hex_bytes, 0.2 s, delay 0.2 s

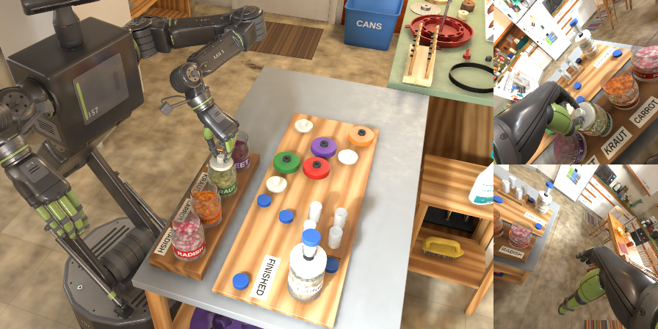R -367 710 631, 0 100 0, 83 0 -56, 96, tips 15 -12 123, 21 106 124, 4 106 125, -13 107 122, -28 104 102. L -70 836 942, 3 100 -2, -82 4 57, 8, tips 15 -30 124, 16 -62 126, 6 -45 62, -10 -43 56, -22 -42 51. Base. Camera 991, 0 68 74, 100 0 0

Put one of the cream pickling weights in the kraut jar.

8027FC7FE800800800000800800800800800800800800800800800800800800800804800861800800800FFF800800800800800800800800800800800800800800800800800800
